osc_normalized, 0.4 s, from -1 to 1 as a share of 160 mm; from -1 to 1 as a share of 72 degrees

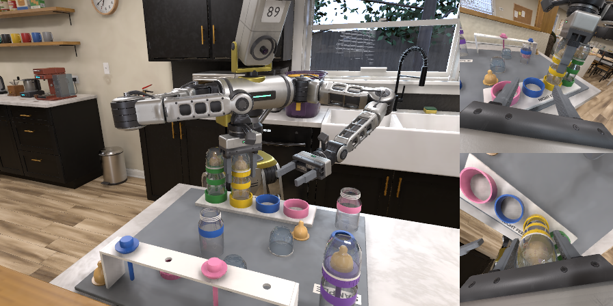R 332 -206 109, 0 0 -100, 3 -100 0, 67. L 382 -75 94, 14 -98 -17, -99 -14 0, 68. Base. Camera 1025 -578 450, -85 42 -33, 45 90 -2

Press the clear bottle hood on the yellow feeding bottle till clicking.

[-0.004, 0.000, -0.077, 0.005, -0.002, 0.000, -0.22, 0.000, 0.000, 0.000, 0.000, 0.000, 0.000, -0.23, 0.000, 0.000, 0.000]
